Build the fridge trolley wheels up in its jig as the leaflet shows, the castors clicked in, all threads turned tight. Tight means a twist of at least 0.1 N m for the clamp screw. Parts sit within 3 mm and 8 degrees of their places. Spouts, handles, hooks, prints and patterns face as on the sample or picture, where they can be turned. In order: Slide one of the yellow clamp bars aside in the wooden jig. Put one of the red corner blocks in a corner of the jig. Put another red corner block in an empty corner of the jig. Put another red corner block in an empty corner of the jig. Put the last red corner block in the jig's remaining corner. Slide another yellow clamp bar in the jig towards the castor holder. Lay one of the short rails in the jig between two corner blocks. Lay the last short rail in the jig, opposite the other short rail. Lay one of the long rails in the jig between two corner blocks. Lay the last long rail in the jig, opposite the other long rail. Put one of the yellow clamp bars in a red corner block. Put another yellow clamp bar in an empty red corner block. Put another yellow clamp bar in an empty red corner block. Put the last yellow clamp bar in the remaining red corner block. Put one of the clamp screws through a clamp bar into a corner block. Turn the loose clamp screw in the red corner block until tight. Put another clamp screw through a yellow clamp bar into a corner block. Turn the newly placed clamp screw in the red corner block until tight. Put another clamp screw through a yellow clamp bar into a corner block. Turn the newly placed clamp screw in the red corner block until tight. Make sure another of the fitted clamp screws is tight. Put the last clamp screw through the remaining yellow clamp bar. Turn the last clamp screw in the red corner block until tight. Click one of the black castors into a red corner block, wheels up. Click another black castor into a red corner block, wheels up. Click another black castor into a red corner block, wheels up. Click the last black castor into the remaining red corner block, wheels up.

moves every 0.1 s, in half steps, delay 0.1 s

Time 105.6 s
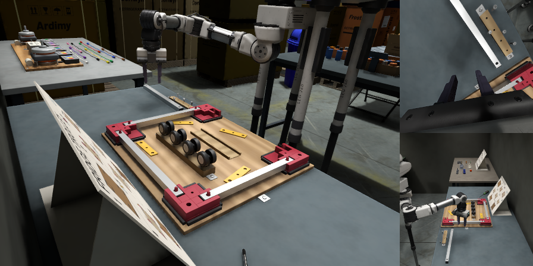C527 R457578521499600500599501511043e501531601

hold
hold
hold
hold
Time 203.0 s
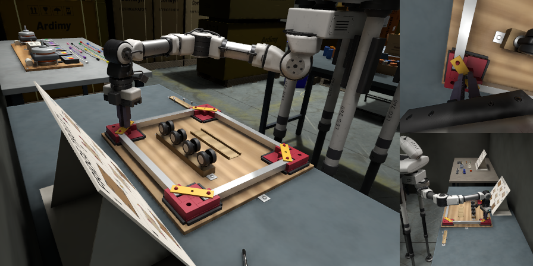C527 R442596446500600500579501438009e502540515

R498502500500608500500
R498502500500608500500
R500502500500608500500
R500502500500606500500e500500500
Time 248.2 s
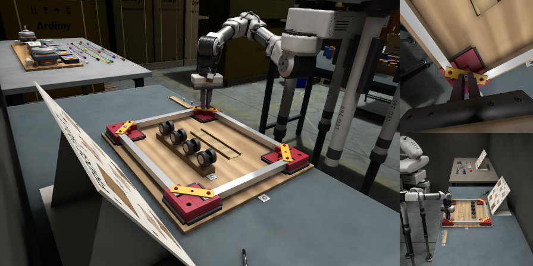C527 R508596494499600501405499470010e556525570

hold
R500500500500518500500
R500500500500534500500
R500500500500528500500
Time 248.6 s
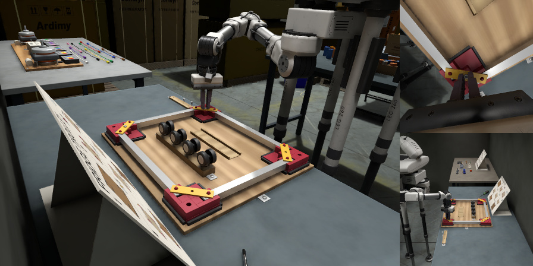C527 R508596494499600501402499482010e556524569

hold
hold
R500500500500518500500
R500500500500536500500
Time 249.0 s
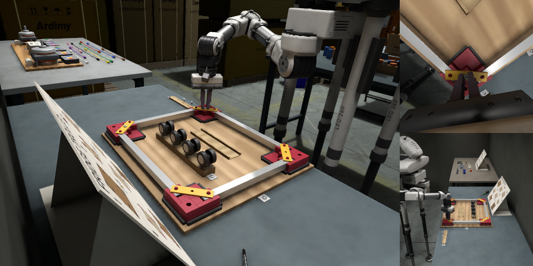C527 R508596494499600501400499492010e556523569

R500500500500528500500
hold
hold
R500500500500520500500e500502502
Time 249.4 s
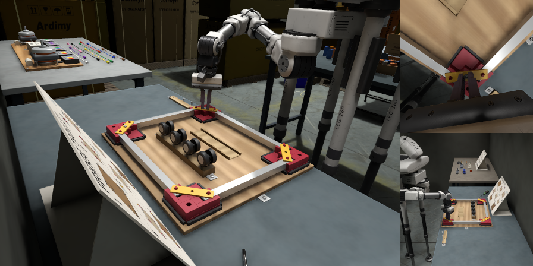C527 R508596494499600501400499504010e556522569

R500500500500536500500
R500500500500528500500
hold
hold
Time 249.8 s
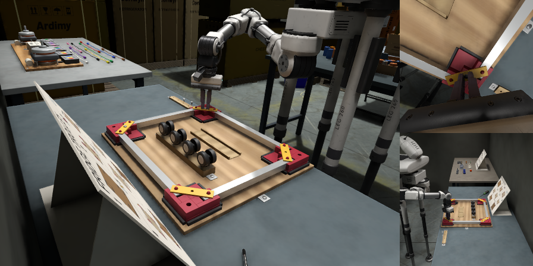C527 R508596494499600501402499521009e556521569

R500500500500500500510
R500500500500500500508
hold
hold
hold
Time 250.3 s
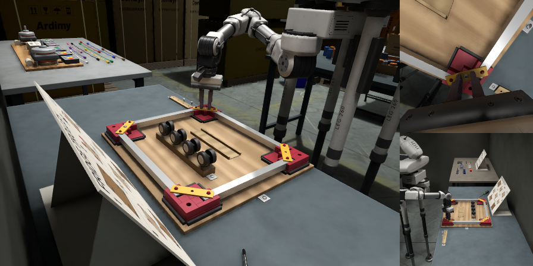C527 R508596494499600501402499521017e556521569

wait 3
R500500500500464500500
R500500500500426500500
R500500500500410500500
R500500500500414500483
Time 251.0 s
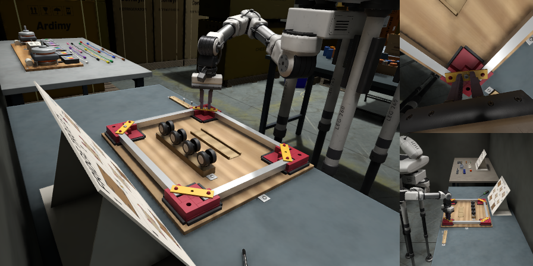C527 R508596494499600501401499487017e556524570

R500500500500434500500
R500500500500456500500
R500500500500478500500
hold
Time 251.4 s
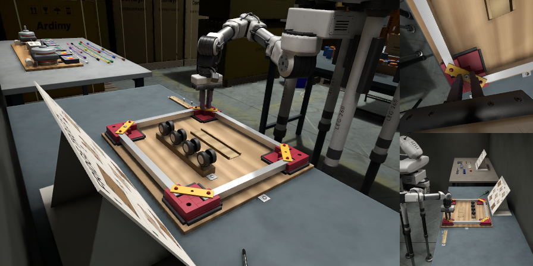C527 R508596494499600500415499447010e556526570

hold
hold
hold
R500500500500516500500
R500500500500532500500e500498500
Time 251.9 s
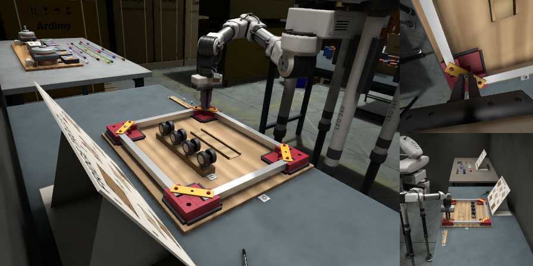C527 R508596494499600500414499449010e556526570

R500500500500536500500
R500500500500532500500
R500502500500520500500
hold
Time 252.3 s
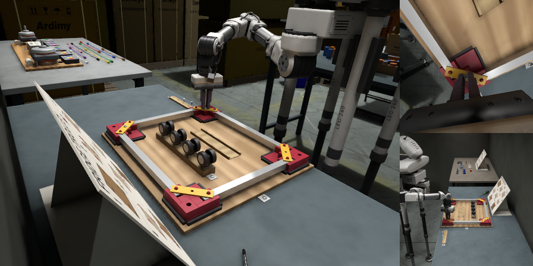C527 R508596494499600501405499469010e556525570

hold
R500500500500516500500
R500500500500532500500
R500502500500536500500
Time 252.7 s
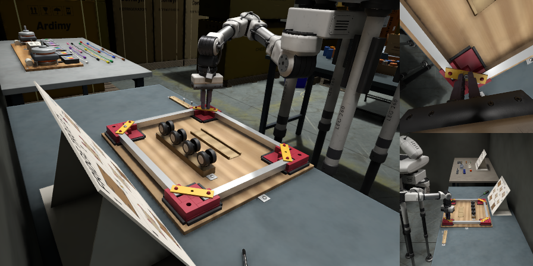C527 R509596494499600501402499481010e556524570

R500500500500532500500
R500500500500520500500
hold
hold
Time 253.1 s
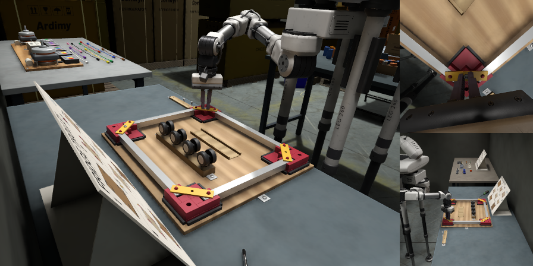C527 R509596494499600501400499496010e556523569

R500500500500516500500
R500500500500530500500
R500500500500536500500
R500500500500532500500
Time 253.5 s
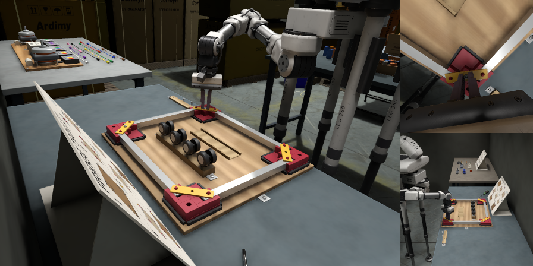C527 R509596493499600501401499513010e556521569

R500500500500520500500
hold
hold
R500500500500500498510
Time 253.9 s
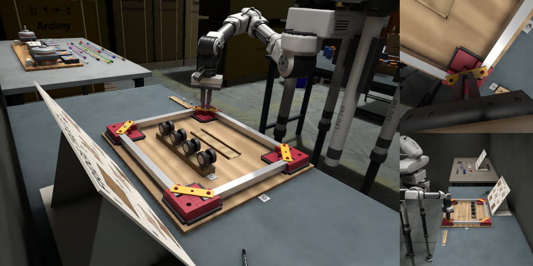C527 R509596494499600501402499521009e556520569

R500500500500500498508e498508502
R500500500500500500500
hold
hold
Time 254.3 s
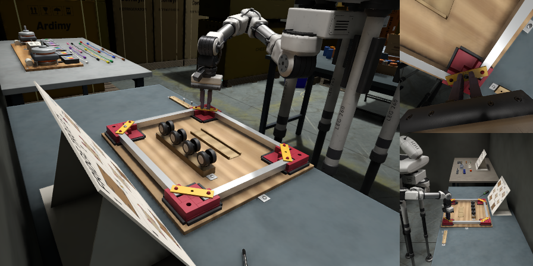C527 R509596494499600501402499522017e556521569

hold
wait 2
R498488502500494500506
R497478505500482500500
R496480511500454500500
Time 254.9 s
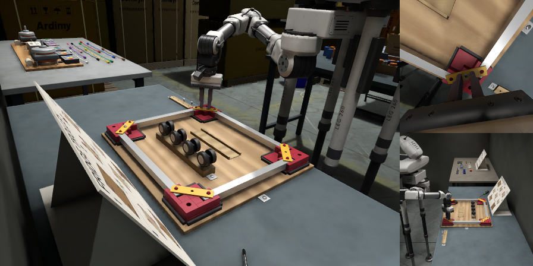C527 R508594494499600501401499516017e557521569

R494488518500428500500
R492494520500412500500
R490498522500408500500
R491500524500406500500
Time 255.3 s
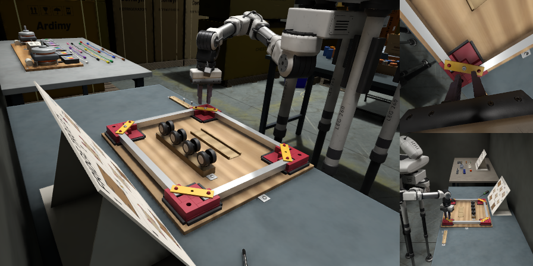C527 R507592498499600501409500458023e560525571

R490500522500404500500e511536514
R492502522500404500500
R492504522500404500500
R490502522500406502500
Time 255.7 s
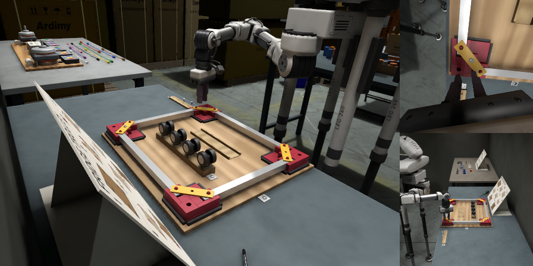C527 R505592503500600500458500409023e562532574

R490502522500406502500
R492504522502404500500
R492504522502404500500
R490504522500406500500
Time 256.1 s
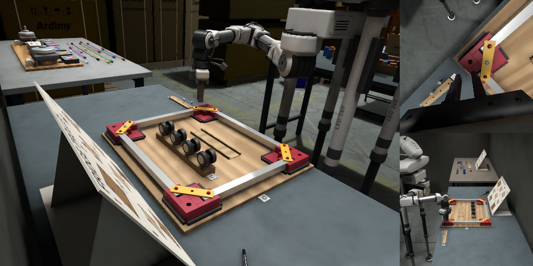C527 R503593508499600501526501404023e564537575

R490502522500406500500
R492502522500404500500
R492502522500404500500
R490504522500404500500
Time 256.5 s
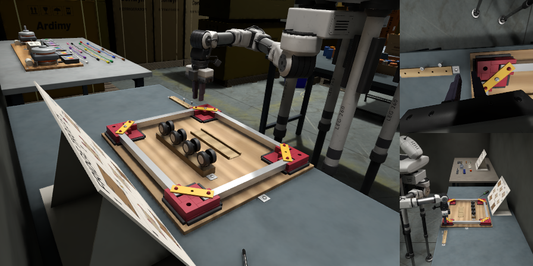C527 R501593513499600501582501443023e566541576

R490504522500404500500e507522503
R493504524502406500500e509522504
R493502524502406500500
R492502522500404500500
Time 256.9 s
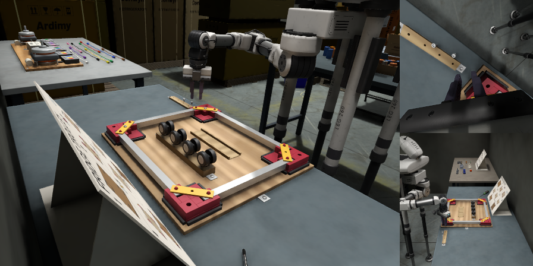C527 R500594518499600501600501509023e568545577

R490502521500404500500
R490502522500406500500
R492504522500406500500
R492504522500404500500
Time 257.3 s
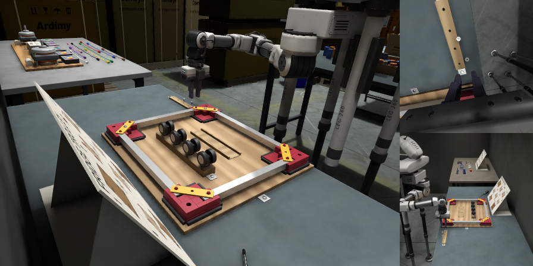C527 R498595522499600501571500571023e569548577

R490502522502404500500
R490502522502408500500
R492504520500414500500
R495502515500434500500
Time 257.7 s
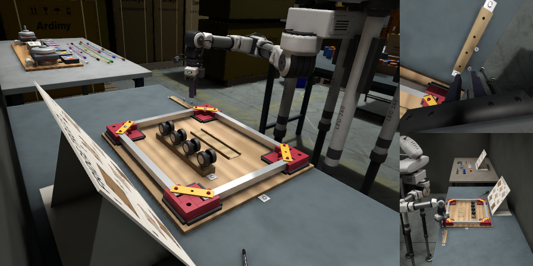C527 R496596527499600501511499599023e570549577

R498500511500456500500
R499500504500478500500
hold
hold
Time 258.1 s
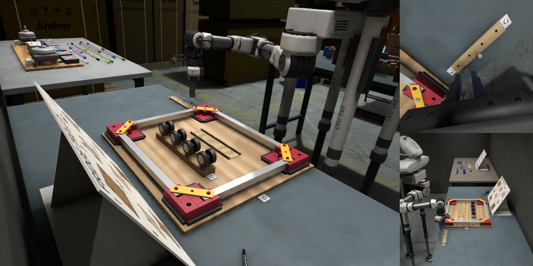C527 R496596528499600501490499600023e571549577

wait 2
R500512502
R500526502
R500530502
R502526500e500522498
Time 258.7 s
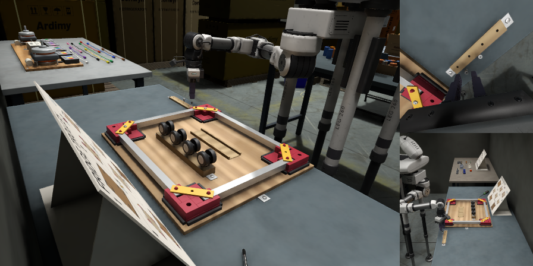C527 R496599529499600501491499600023e571551577

R500520500e502518500
R500516500
hold
hold
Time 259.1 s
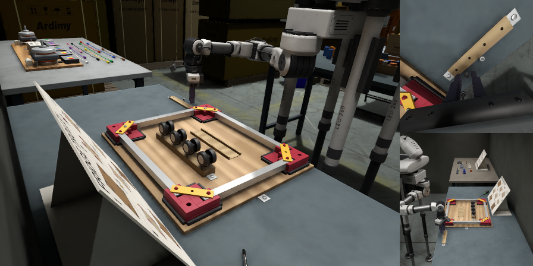C527 R496603529500600501491499600023e572554577

R500500500
R500500500500500500477
hold
hold
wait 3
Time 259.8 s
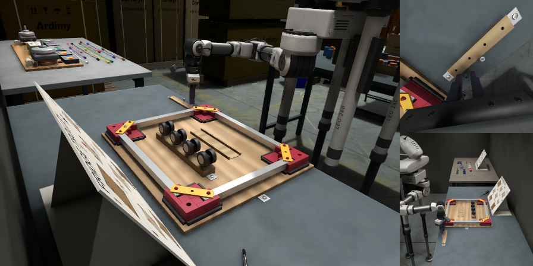C527 R496603529499600501491499600010e572554577

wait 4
R500502500
R500506500
R500510500
R500512500
hold
hold
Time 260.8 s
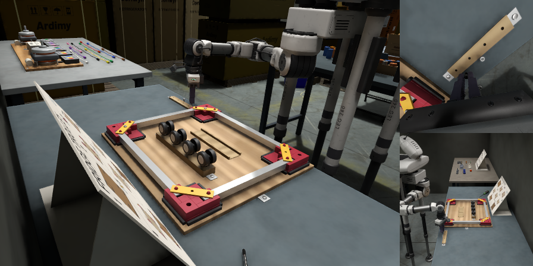C527 R496603529499600501491499600010e572554577

R500516500
R500520500
hold
hold
hold
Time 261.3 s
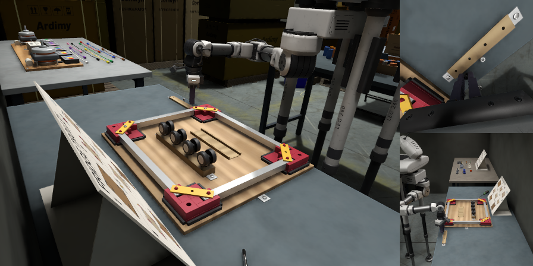C527 R496604529499600501491499600010e572555577

R500498500
R502480498
R504456489500494498500
R508440472500486500500
R517444437500472500500
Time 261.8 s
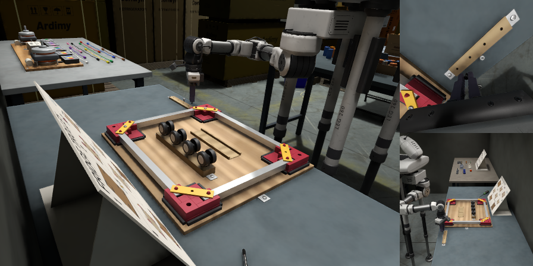C527 R496598527500600500488500599010e570550577

R527456404500458500500
R531470387500448500500
R534482382500446498500
R536490380500446498500
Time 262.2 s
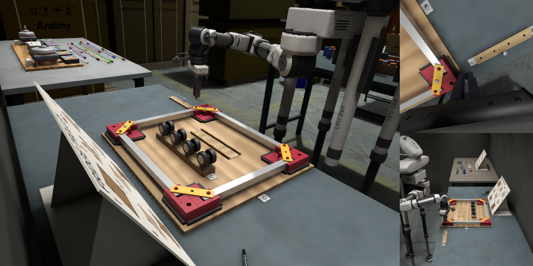C527 R502589507499600501457499590010e558545574

R536494382500444500500
R541496383500444500500
R545496384498444498500
R550496387498444498500
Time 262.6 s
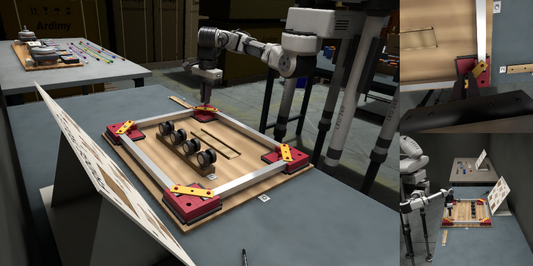C527 R510588481499600501425498566010e537543563

R556496390498444500500
R563496393500444500500
R568496396500444498500
R572496399500444498500
